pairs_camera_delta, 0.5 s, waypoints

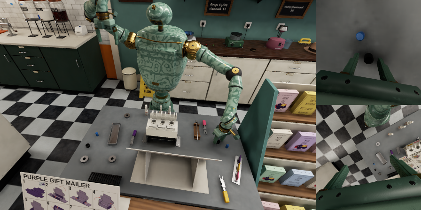R -301 -389 914, -1 76 65, 92 26 -28, 110. L 405 239 1008, -2 75 66, -93 24 -29, 49. Base. Camera 858, 1 -76 -66

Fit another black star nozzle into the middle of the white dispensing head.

R: position x=+0 y=+0 z=+0 | L: position x=-2 y=-3 z=-3 rotation rx=+0.1 ry=+0.0 rz=+0.1 grip=-29 | base forward=+0 left=+0 turn_left=+0.0
